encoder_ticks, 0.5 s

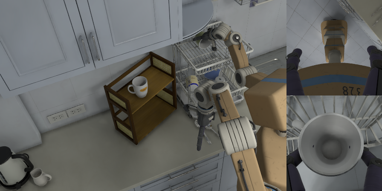R joints 48 39 33 74 -39 -81 -47, 506 -721 336, 59 -48 -64, 72 67 17, 71, tips 0 -49 146, 0 38 146. L joints 158 -11 -118 91 -35 65 -61, 284 -11 415, 0 0 -100, 0 -100 0, 126, tips 0 75 146, 0 -74 147. Torso joints 719. Camera 99 741 1445, 35 -60 -72, -91 -40 -11
2589,2487,2419,2892,1602,1131,1515,71,0,-49,146,0,38,146,3845,1922,700,3080,1647,2785,1349,126,0,75,146,0,-74,147,719

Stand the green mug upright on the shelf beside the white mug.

2630,2352,2632,3072,1623,1001,1619,56,0,-22,142,0,0,134,3845,1921,700,3079,1647,2786,1348,126,0,75,146,0,-74,147,719
